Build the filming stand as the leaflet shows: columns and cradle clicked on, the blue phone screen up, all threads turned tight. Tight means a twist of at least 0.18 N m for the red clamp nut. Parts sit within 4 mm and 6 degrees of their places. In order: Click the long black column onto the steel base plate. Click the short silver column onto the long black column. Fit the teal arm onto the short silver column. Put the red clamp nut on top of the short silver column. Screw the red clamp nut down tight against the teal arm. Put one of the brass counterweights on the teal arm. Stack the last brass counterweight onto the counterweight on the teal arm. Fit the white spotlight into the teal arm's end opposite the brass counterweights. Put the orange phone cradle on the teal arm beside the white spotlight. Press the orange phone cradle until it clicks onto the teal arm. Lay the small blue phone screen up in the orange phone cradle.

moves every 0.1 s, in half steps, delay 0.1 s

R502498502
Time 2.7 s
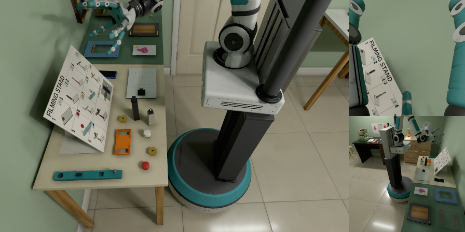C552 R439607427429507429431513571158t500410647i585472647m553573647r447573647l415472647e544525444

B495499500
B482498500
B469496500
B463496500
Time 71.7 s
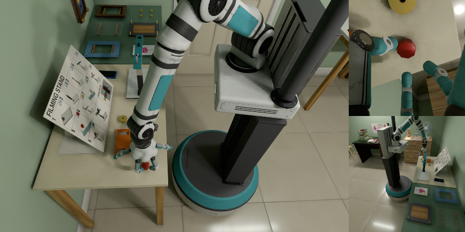C552 R480710354500600500522500402051t500467646i612463630m520528646r481526647l388464629e520558386

R502532502500504500500t500504500m498497500r503496500
R502522502t500504500m498497500r503496500
R502516502t500504500m498497500r503496500
R500508502t500504500m498497500r503496500
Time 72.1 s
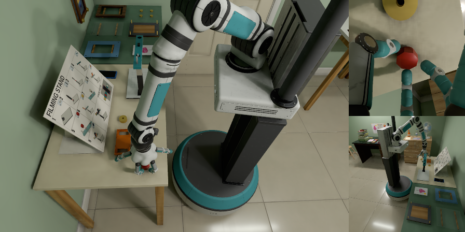C552 R480717354500600500520500402040t500472646i612463630m517524646r484521647l388464629e517564384

Rt500504500m497497500r503496500
Rt500504500m497497500r503496500
Rt500504500m497496500r503496500
Rt500505500m498496500r503496500
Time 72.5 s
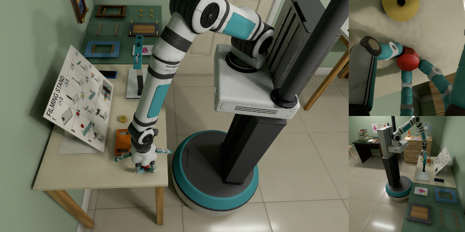C552 R480718355500600500520500402031t500477647i612463630m514520647r487517647l388464629e517564384

Rt500499500m499498500r500500499
Rt500509495i499500501m495494496r506492495l501500501
Rt500519489i496501503m490487491r511486490l503501503
Rt500525485i493502506m487482488r514481487l505502504
Ri494502505l506502505
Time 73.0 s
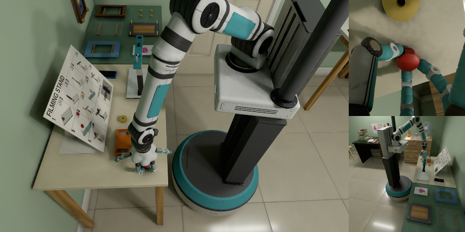C552 R480718355500600500520500402027t500479646i610464632m513518646r488516646l389464630e517564384

R502494502i494502505l506502505
R502474502i494502505l506502505
R502448504i494502504l506502504
R499424518498500502500i494502504l506502504
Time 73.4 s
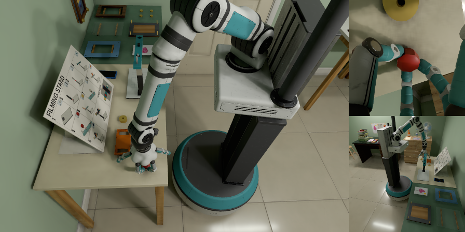C552 R480715355500600500520500402026t500479646i603466638m513518646r489515646l396466636e519560385

R499410538494500506500l507502504
R496406554493500511500i495502503l506502504
R494410565491500515500l505502503
R495414573489500519500i496502502l505501503
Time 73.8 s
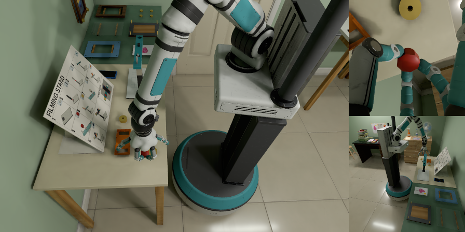C552 R479698361495600496520497402026t500479646i597468641m513518646r489515646l403469641e525548394

R495418576489500523500i497501502l505501503
R493422581492500525500i497501502l505501503
R493426583493502522500
R493428583497502520500
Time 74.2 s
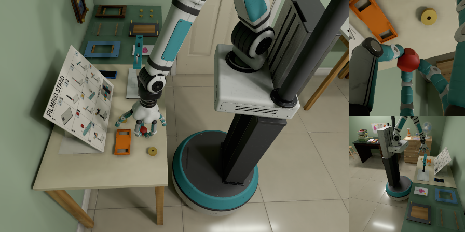C552 R477679379478597488521493402026t500479646i593470644m513518646r489515646l409470644e542531414

R492430585501502516500t500522486i500500499m487484488r513483488
R492434587503502514500
R490436589505502512500i499500500
R490436591509502509500i498501501
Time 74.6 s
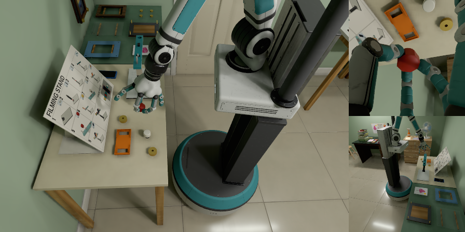C552 R475664397466593488520495402026t500479645i592470644m513518645r489516646l411471645e557525425

R488436593510502505500
R488440595510502501500
R488442595510502499500
R486446597511502491500
